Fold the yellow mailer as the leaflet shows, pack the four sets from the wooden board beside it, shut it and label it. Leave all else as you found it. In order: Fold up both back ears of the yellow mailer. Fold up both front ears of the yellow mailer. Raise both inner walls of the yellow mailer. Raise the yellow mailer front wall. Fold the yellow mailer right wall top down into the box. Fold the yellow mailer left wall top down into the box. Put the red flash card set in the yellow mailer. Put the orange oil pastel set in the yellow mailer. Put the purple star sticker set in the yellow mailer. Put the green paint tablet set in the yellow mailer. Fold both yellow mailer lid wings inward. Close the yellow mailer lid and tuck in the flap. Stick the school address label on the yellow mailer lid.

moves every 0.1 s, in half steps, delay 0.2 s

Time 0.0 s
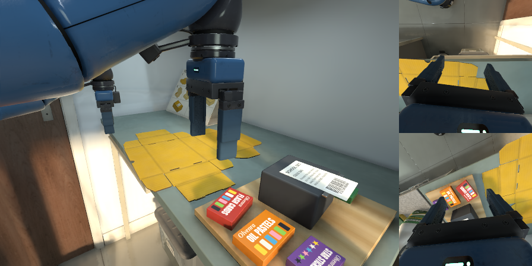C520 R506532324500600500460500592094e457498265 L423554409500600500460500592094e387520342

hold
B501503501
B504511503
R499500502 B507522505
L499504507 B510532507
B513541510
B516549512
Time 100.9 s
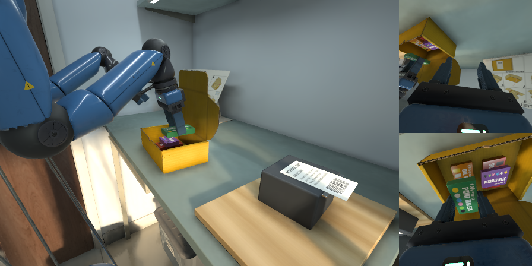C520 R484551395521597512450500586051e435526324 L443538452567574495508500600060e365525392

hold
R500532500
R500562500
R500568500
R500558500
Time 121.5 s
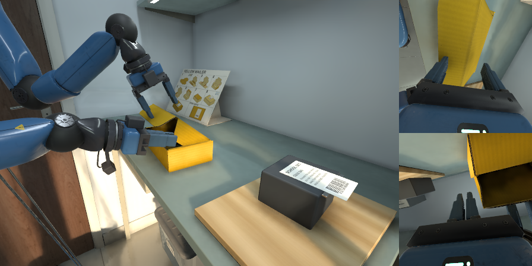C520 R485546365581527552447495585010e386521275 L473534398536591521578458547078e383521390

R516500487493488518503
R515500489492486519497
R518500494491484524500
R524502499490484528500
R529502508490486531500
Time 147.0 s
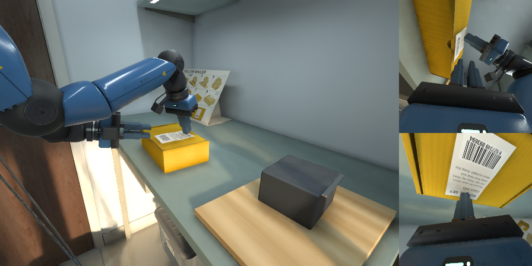C520 R491555408517594530412500548000e432518330 L464548386591517537515402510014e339526397

R494478498 L486458517500500500525
R471478484 L468450533
R450496469 L452452546500500500528
R459512474 L446454554
R480522486 L448458551501500498507
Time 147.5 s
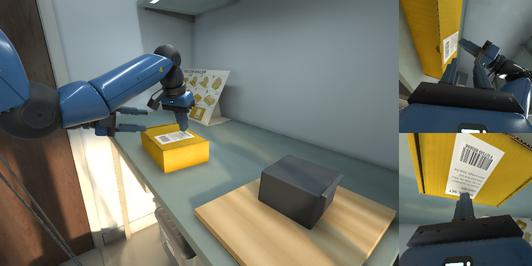C520 R487553405516594530412500548000e430519328 L460539391591518537515402510046e334525399

R495520496 L460468542
R500514500 L475478531
L489490517
R502506501 L498498506
R502490501
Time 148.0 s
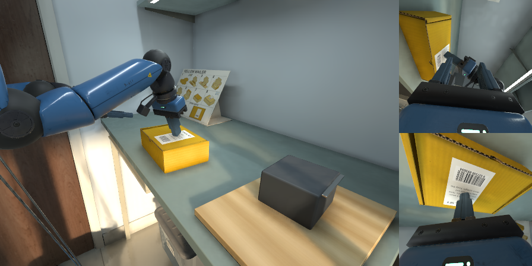C520 R482556402516594530412500548000e426521324 L448530402592517536515402509060e318520400

R497476497
R473476483
R449492468
R458512473
R479526485
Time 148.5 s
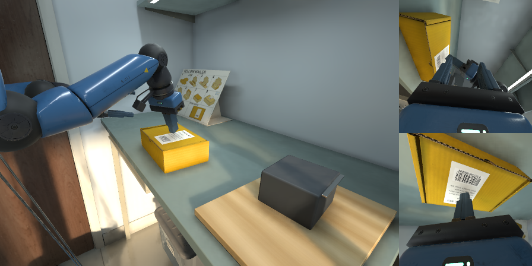C520 R479552400516594530412500548000e424522323 L449531402591517537515402509060e317520400

R493524496
R500514500
hold
R504502501500500500520
R508482496
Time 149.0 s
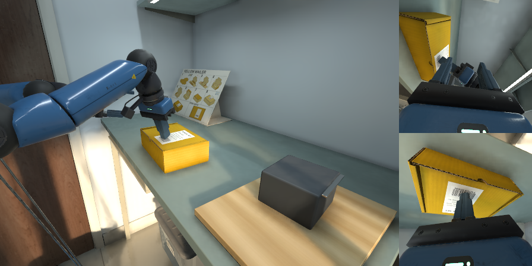C520 R474556397516594530412500548000e420524317 L448530402591517537515402509060e317520400

R517458486500500500533
R536452462
R554462441500500500524
R564468431
R566470430500500500510
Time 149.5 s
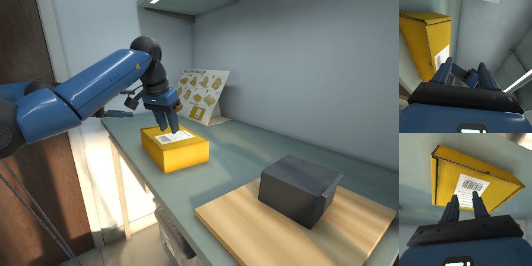C520 R480548391516594530412500548040e422524318 L448531402591517537515402509060e317520400

R564472431
R560474436500500500505
R549480447
R533486463
R518492481
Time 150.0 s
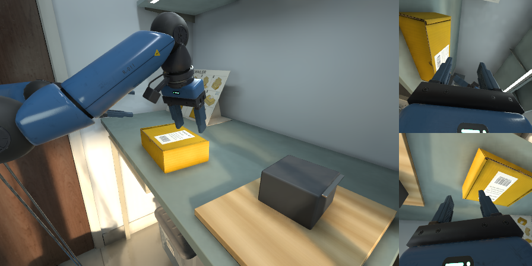C520 R497541373516594531412499547059e428523315 L448530402591517537515402509060e317520400

hold
R500498500
hold
R500500500
hold
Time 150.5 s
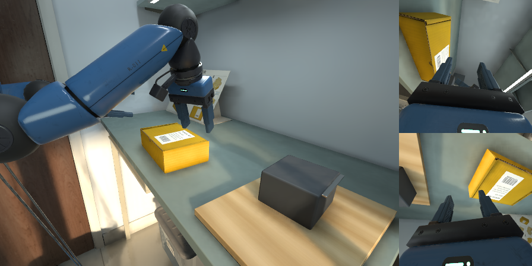C520 R500539369516594531412500547059e431522314 L448530402591517537515402509060e317520400

hold
hold
hold
hold
hold
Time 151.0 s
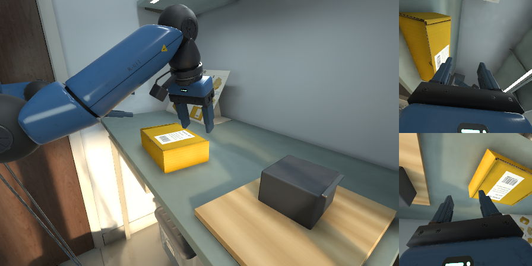C520 R500539369516594530412500547059e431522314 L448530402591517537515402509060e317520400

hold
hold
hold
hold
hold
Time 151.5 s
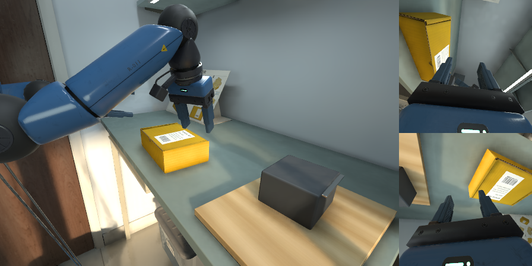C520 R500539369516594530412500547059e431522314 L448530402591517537515402509060e317520400

done
